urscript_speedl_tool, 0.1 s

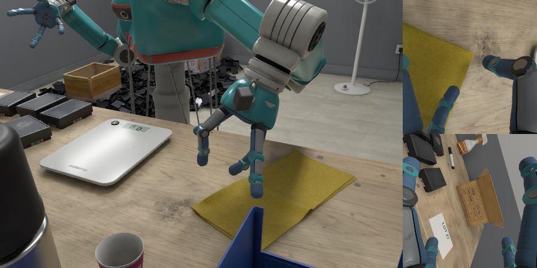R -489 191 1117, 0 10 -99, -92 -38 -4, 126, tips 0 -73 123, 72 0 123, 0 72 123, -72 0 123. L 20 284 462, -46 86 -19, -79 -50 -34, 42, tips 0 28 123, 94 0 110, 0 -28 123, -94 0 110. Camera 1263, -1 46 89, 100 3 0

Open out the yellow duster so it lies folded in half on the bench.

speedl(in_tool([0.000, 0.000, 0.000, 0.00, 0.00, 0.00]), a=5) # right
rq_move(0) # right
set_thumb([0.000, 0.000, 0.000]) # right
set_index([0.000, 0.000, 0.000]) # right
set_middle([0.000, 0.000, 0.000]) # right
set_ring([0.000, 0.000, 0.000]) # right
speedl(in_tool([0.000, -0.015, -0.160, 0.00, 0.00, 0.00]), a=5) # left
rq_move(169) # left
set_thumb([0.000, 0.000, 0.000]) # left
set_index([0.000, 0.000, 0.000]) # left
set_middle([0.000, 0.000, 0.000]) # left
set_ring([0.000, 0.000, 0.000]) # left
